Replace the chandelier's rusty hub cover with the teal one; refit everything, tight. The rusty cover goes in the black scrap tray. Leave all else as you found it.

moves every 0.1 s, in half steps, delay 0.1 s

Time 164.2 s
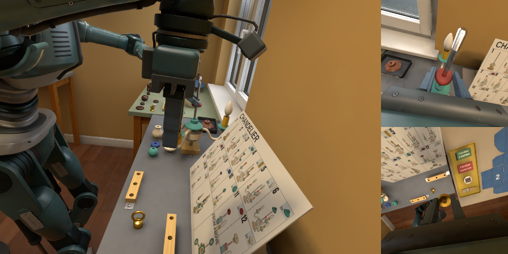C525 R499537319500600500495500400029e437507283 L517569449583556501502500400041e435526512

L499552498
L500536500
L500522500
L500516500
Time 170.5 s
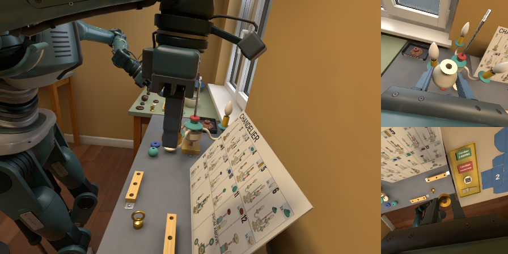C525 R499537319500600500495500400029e437507283 L481558467583556501501500400052e409516535

Re500500500 L528392484e531444488
L536396481e536444478
L550416473e546454471
L570440467e558466460
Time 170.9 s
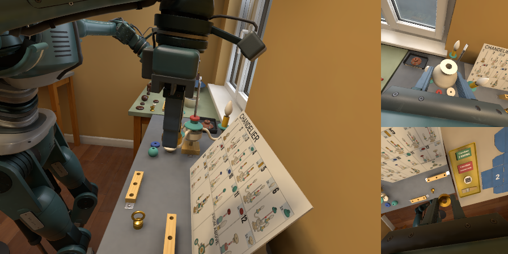C525 R499537319500600500495500400029e437506283 L488535463583556501501500400052e417505531

L583470462e563482454
L590490457
L588500458
L583504462
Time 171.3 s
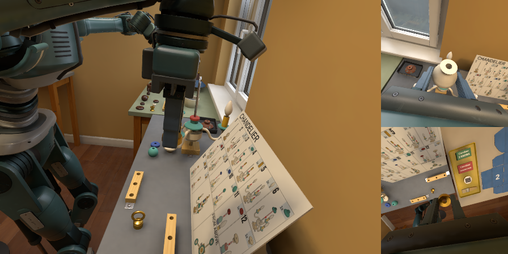C525 R499537319500600500495500400029e437507283 L506530454583556501502500400052e430502520

L566510472
L540516483
L515516494
L504508499
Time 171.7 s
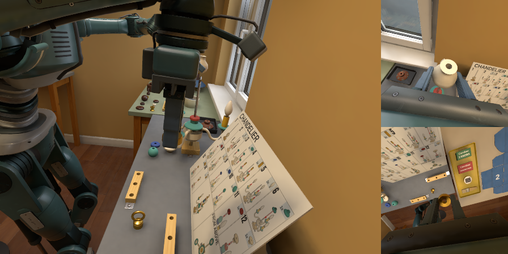C525 R499537319500600500495500400029e437507283 L518532449583556501502500400052e436504514

hold
hold
hold
L500506500
L500512500
